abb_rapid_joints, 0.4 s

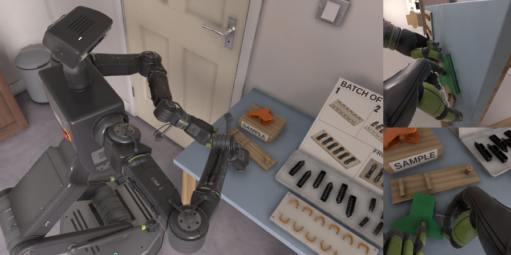R joints 76 93 -80 129 71 -61 88, 392 -336 3, 4 48 -88, 79 -55 -27, 0, tips 17 37 106, 19 51 108, 7 44 68, -10 41 60, -22 40 55. L joints 79 -10 -92 104 22 -74 14, 385 -238 27, 77 0 -64, -2 100 -2, 59, tips 15 4 124, 15 -97 126, 7 -44 74, -10 -40 66, -22 -39 60. Torso joints 253. Base. Camera -155 -774 892, 43 53 -73, 81 -59 5
T_ROB_R: MoveAbsJ [76.1,92.9,-79.5,129.2,70.8,-61.0,87.8], vmax, fine, tool0;
T_ROB_R: g_MoveTo 0.0;
T_ROB_R: Set_thumb [17.5,36.8,105.9];
T_ROB_R: Set_index [19.2,50.9,107.9];
T_ROB_R: Set_middle [6.8,43.6,67.8];
T_ROB_R: Set_ring [-10.1,41.3,60.0];
T_ROB_R: Set_little [-21.5,40.2,54.7];
T_ROB_L: MoveAbsJ [78.7,-10.0,-91.5,104.0,21.5,-74.4,14.2], vmax, fine, tool0;
T_ROB_L: g_MoveTo 59.4;
T_ROB_L: Set_thumb [15.1,3.9,124.1];
T_ROB_L: Set_index [14.9,-97.2,125.6];
T_ROB_L: Set_middle [6.5,-43.6,73.9];
T_ROB_L: Set_ring [-10.1,-40.1,66.1];
T_ROB_L: Set_little [-21.5,-38.8,59.5];
Set_torso [252.9];
Set_base [0.0,0.0,0.0];

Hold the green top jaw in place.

T_ROB_R: MoveAbsJ [76.0,92.2,-79.4,129.0,70.6,-61.3,88.2], vmax, fine, tool0;
T_ROB_R: Set_thumb [17.0,38.9,105.0];
T_ROB_R: Set_index [19.4,48.6,106.6];
T_ROB_R: Set_middle [6.7,43.7,67.2];
T_ROB_R: Set_ring [-10.2,41.4,59.4];
T_ROB_R: Set_little [-21.1,40.2,54.9];
T_ROB_L: MoveAbsJ [78.7,-10.1,-91.6,103.6,21.9,-74.3,13.9], vmax, fine, tool0;
T_ROB_L: g_MoveTo 59.2;
T_ROB_L: Set_thumb [15.1,3.8,124.2];
T_ROB_L: Set_index [17.4,-96.8,125.8];
T_ROB_L: Set_middle [6.5,-43.5,73.7];
T_ROB_L: Set_ring [-10.1,-40.0,65.9];
T_ROB_L: Set_little [-21.3,-38.8,59.6];
